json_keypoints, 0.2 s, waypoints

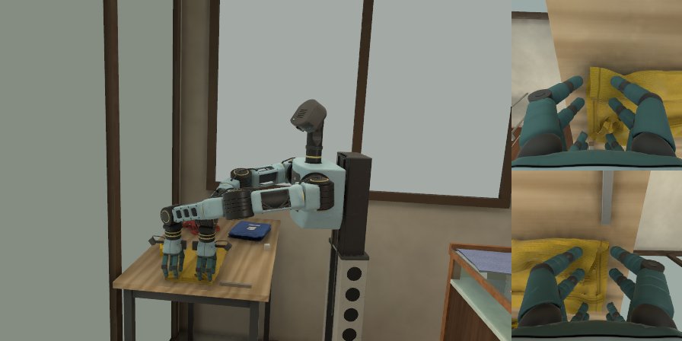R 448 119 835, -1 -5 -100, 15 99 -5, 37, tips 18 -27 131, 19 26 131, -19 27 131, -19 -26 131. L 572 102 835, -1 -5 -100, -15 -99 5, 37, tips 19 26 131, 19 -26 131, -19 -26 131, -19 26 131. Base. Camera 357 1501 1450, -5 -99 -16, -100 5 4
{"right": {"points": [449.2, 125.7, 954.5, 443.9, 91.4, 836.2, 452.3, 147.4, 833.2], "thumb": [18.5, -26.6, 130.9], "index": [18.6, 26.3, 131.2], "middle": [-18.6, 26.7, 130.8], "ring": [-18.6, -26.4, 131.1]}, "left": {"points": [572.8, 107.8, 954.6, 567.7, 73.7, 836.2, 575.9, 129.7, 833.3], "thumb": [18.8, 26.4, 131.4], "index": [18.6, -26.4, 130.8], "middle": [-18.6, -26.5, 131.2], "ring": [-18.6, 26.2, 131.0]}, "base": [0.0, 0.0, 0.000]}

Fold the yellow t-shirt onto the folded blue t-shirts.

{"right": {"points": [449.1, 125.3, 954.1, 444.0, 91.0, 835.8, 452.5, 147.4, 832.8], "thumb": [18.5, -26.6, 131.3], "index": [18.6, 26.6, 131.3], "middle": [-18.6, 27.0, 131.3], "ring": [-18.6, -26.2, 131.2]}, "left": {"points": [572.8, 107.7, 954.2, 567.7, 73.5, 835.8, 575.9, 129.7, 832.8], "thumb": [18.8, 26.5, 131.3], "index": [18.6, -26.1, 130.7], "middle": [-18.6, -26.6, 131.2], "ring": [-18.6, 26.3, 131.0]}}
